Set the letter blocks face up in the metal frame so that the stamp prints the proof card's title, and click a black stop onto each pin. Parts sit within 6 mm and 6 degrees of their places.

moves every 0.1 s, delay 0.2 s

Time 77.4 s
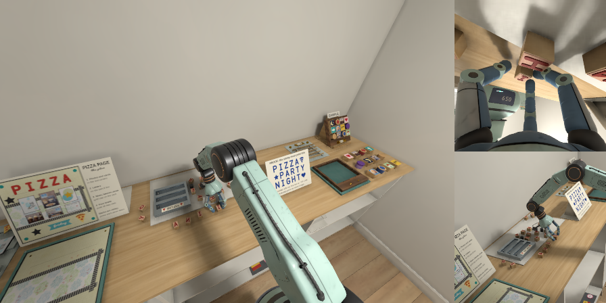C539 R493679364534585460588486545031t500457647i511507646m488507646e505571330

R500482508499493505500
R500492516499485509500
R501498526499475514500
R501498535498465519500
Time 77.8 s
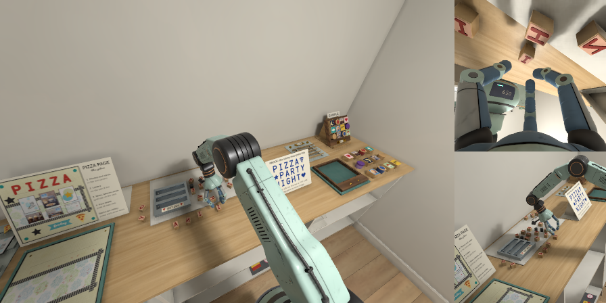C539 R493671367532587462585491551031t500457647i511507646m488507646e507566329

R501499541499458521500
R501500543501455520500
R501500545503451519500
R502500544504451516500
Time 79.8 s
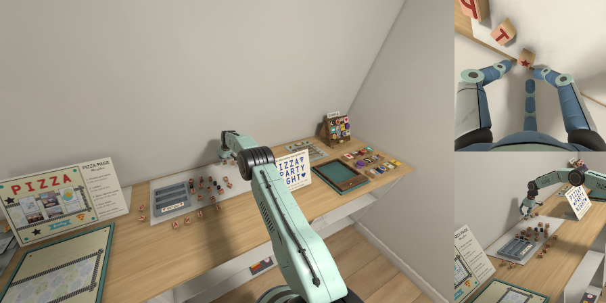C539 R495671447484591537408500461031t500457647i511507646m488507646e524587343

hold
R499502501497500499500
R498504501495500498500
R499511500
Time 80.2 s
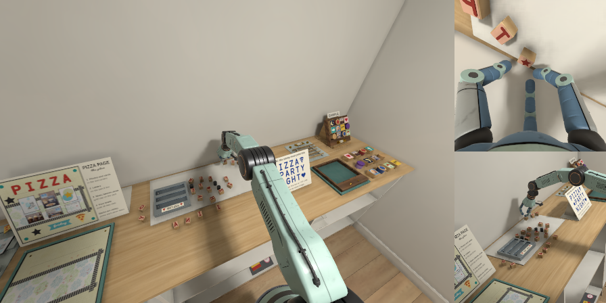C539 R495671447484592537408500461031t500457647i511507646m488507646e524589343

R500515500
R500515500
R500513500
R499508500
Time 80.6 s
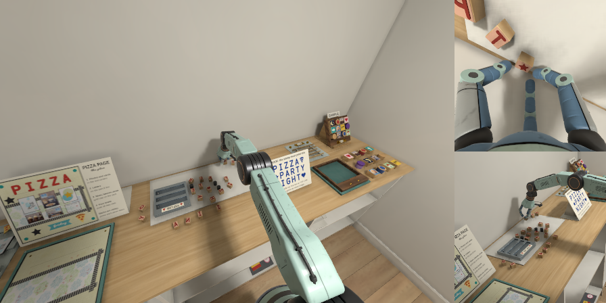C539 R494676447486593533408500461031t500457647i511507646m488507646e524596345

R500504500
R500502500
hold
hold
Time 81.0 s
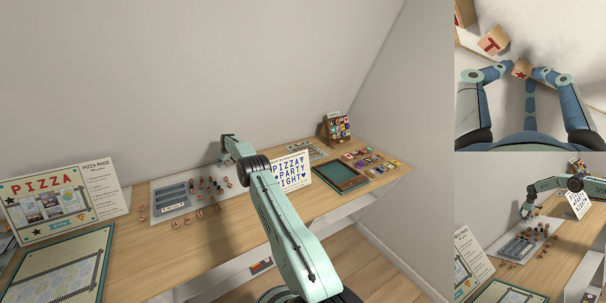C539 R494679447486593533408500461031t500457647i511507646m488507646e523598345

hold
Rt500509500i497498500m504498500
hold
hold
Rt500504500
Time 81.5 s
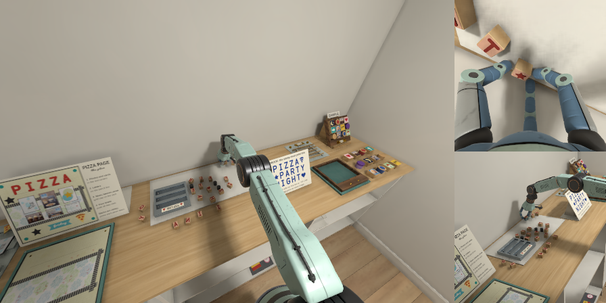C539 R494679447486593533408500461026t500461647i510506647m489506646e523598345

Rt500505500i498498500m502498500
Rt500507499i498497500m502497500
Rt500508498i497496499m502496500
Rt500509497i497495498
Rt500509497m502495498
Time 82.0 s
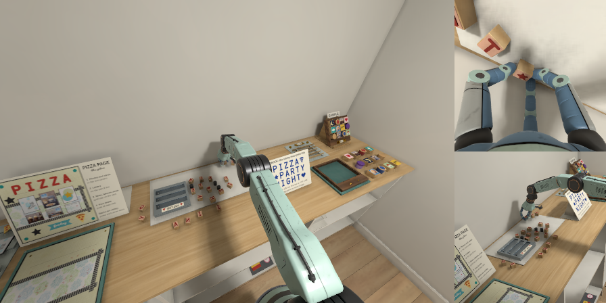C539 R494679447486593534408500461021t500465647i509506647m491506647e523598345

Rt500509497i498494497m502494497
hold
hold
R500494500
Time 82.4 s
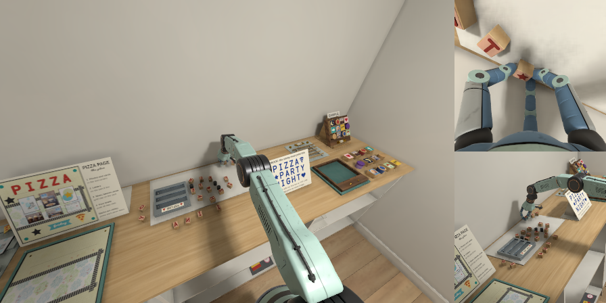C539 R494679447486593533408500461020t500466647i508506647m492505647e523598345

R500487500
R500480500
R501479499499501500500
R504484494497508500500
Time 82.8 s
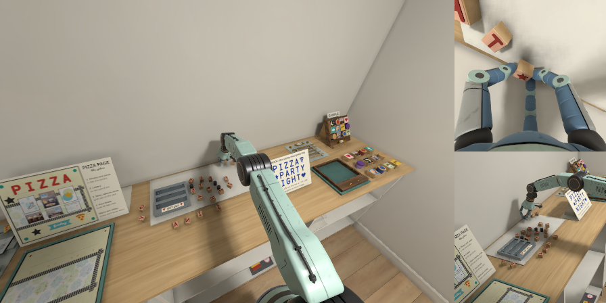C539 R494674447486593534408500461020t500466647i508506647m492505647e524594344

R508492487495517500500
R513497478494528500500
R518499471493537499500
R521499467494544499500
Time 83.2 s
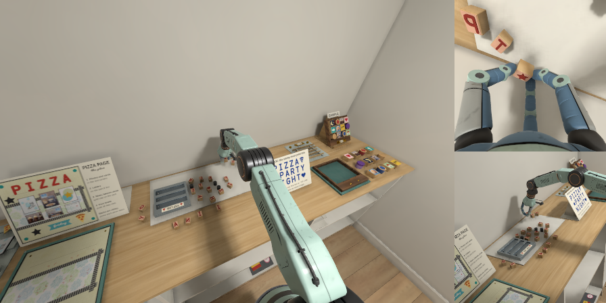C539 R498670441493595530401498485020t500466647i508505647m492505647e523584342

R522500465496548498500
R523500462498550496500
R523501462500549495500
R522503466502545495500
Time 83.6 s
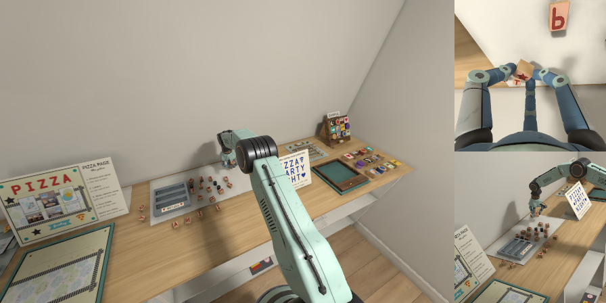C539 R507670426514596523414500550020t500466647i508505647m492505647e521572337

R518505471503539495500
R513505479503528496500
R509505486503519496500
R505508493502510498500
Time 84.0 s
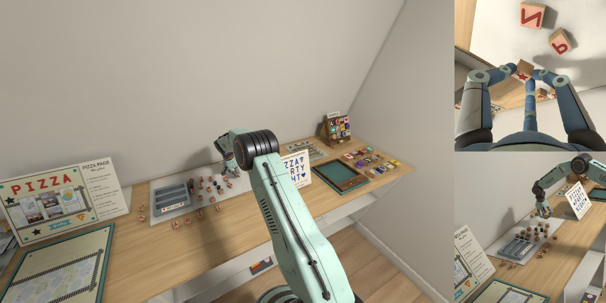C539 R515672413530594515454501589020t500466647i508505647m492505647e520567334

R502512497
R501513500
R500512500
R499509500
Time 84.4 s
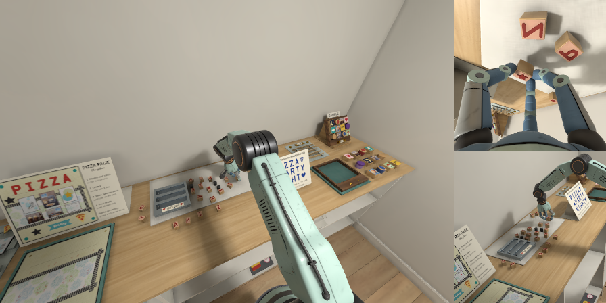C539 R517676411533593514462500593020t500466647i508505647m492505647e519569335

R499507500
R500504500
hold
hold
